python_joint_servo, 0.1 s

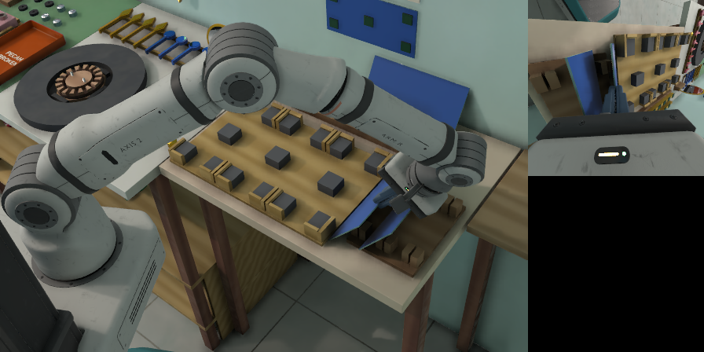R joints 78 55 74 23 82 -60, 264 -523 84, 28 54 -79, 36 71 61, 2. Torso joints 523. Base. Camera -527 -578 962, 67 23 -71, 22 -97 -11
arm.servo_j([1.353, 0.956, 1.297, 0.402, 1.438, -1.053])
arm.gripper.move(0.002)
torso.move(0.523)
base.move(0.000, 0.000, 0.000)

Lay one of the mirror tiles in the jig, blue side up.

arm.servo_j([1.356, 0.939, 1.291, 0.399, 1.458, -1.048])
arm.gripper.move(0.000)
